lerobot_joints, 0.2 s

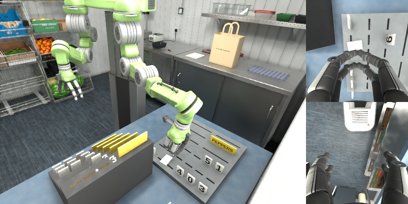R joints -32 -58 96 80 105 165 47, 314 -48 162, 0 0 -100, 0 100 0, 126, tips 18 -74 147, 18 74 147, -18 74 147, -18 -74 147. L joints 64 11 69 20 55 -138 -24, 296 622 104, -3 -14 -99, -97 23 0, 0, tips 19 8 145, 18 -5 146, -18 -7 146, -18 6 146. Torso joints 763. Base. Camera 814 840 678, -72 -46 -52, -56 83 4
{"right_j1.pos": -32.4, "right_j2.pos": -57.9, "right_j3.pos": 96.2, "right_j4.pos": 80.2, "right_j5.pos": 104.8, "right_j6.pos": 165.0, "right_j7.pos": 47.2, "right_grip.pos": 100, "right_thumb_x.pos": 18.4, "right_thumb_y.pos": -73.8, "right_thumb_z.pos": 146.7, "right_index_x.pos": 18.4, "right_index_y.pos": 73.6, "right_index_z.pos": 146.7, "right_middle_x.pos": -18.4, "right_middle_y.pos": 73.6, "right_middle_z.pos": 146.7, "right_ring_x.pos": -18.4, "right_ring_y.pos": -73.6, "right_ring_z.pos": 146.7, "left_j1.pos": 64.1, "left_j2.pos": 10.6, "left_j3.pos": 68.8, "left_j4.pos": 20.5, "left_j5.pos": 54.6, "left_j6.pos": -138.1, "left_j7.pos": -24.3, "left_grip.pos": 0, "left_thumb_x.pos": 18.5, "left_thumb_y.pos": 8.0, "left_thumb_z.pos": 145.5, "left_index_x.pos": 18.4, "left_index_y.pos": -5.0, "left_index_z.pos": 145.8, "left_middle_x.pos": -18.4, "left_middle_y.pos": -6.8, "left_middle_z.pos": 146.1, "left_ring_x.pos": -18.4, "left_ring_y.pos": 5.9, "left_ring_z.pos": 145.9, "t1.pos": 762.6, "forward.pos": 0.0, "left.pos": 0.0, "turn_left.pos": 0.0}

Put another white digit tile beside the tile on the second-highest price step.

{"right_j1.pos": -32.4, "right_j2.pos": -57.8, "right_j3.pos": 95.8, "right_j4.pos": 80.5, "right_j5.pos": 104.9, "right_j6.pos": 164.9, "right_j7.pos": 47.3, "right_grip.pos": 100, "right_thumb_x.pos": 18.4, "right_thumb_y.pos": -73.8, "right_thumb_z.pos": 146.7, "right_index_x.pos": 18.4, "right_index_y.pos": 73.6, "right_index_z.pos": 146.7, "right_middle_x.pos": -18.4, "right_middle_y.pos": 73.6, "right_middle_z.pos": 146.7, "right_ring_x.pos": -18.4, "right_ring_y.pos": -73.6, "right_ring_z.pos": 146.7, "left_j1.pos": 66.0, "left_j2.pos": 15.2, "left_j3.pos": 68.5, "left_j4.pos": 12.4, "left_j5.pos": 60.2, "left_j6.pos": -139.4, "left_j7.pos": -9.9, "left_grip.pos": 0, "left_thumb_x.pos": 18.6, "left_thumb_y.pos": 4.8, "left_thumb_z.pos": 145.0, "left_index_x.pos": 18.4, "left_index_y.pos": -1.6, "left_index_z.pos": 144.3, "left_middle_x.pos": -18.4, "left_middle_y.pos": -2.6, "left_middle_z.pos": 144.6, "left_ring_x.pos": -18.4, "left_ring_y.pos": 1.7, "left_ring_z.pos": 143.9, "t1.pos": 763.6, "forward.pos": -0.1, "left.pos": 0.0, "turn_left.pos": 0.0}
